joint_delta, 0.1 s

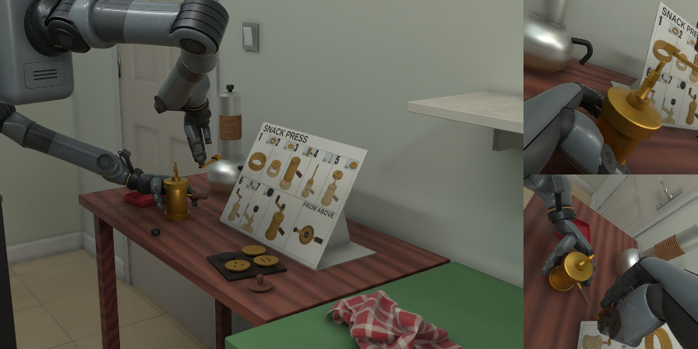R joints 41 90 -79 138 32 -36 31, 434 -201 192, 8 -18 -98, 64 76 -9, 11, tips 17 31 123, 24 58 125, 6 59 125, -14 43 57. L joints 14 26 -62 87 53 -4 44, 444 -101 43, -17 -87 -47, -98 19 0, 90, tips 17 7 123, 28 -100 125, 6 -100 125, -13 -40 67. Torso joints 777. Base. Camera -749 -1460 616, 72 64 -27, 66 -75 0

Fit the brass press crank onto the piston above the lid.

R500500500501500499501489t501511498i500493498m500494497r500499500 L515498501484511506504499t500500500i500500500m500500500r500500500 B489500495
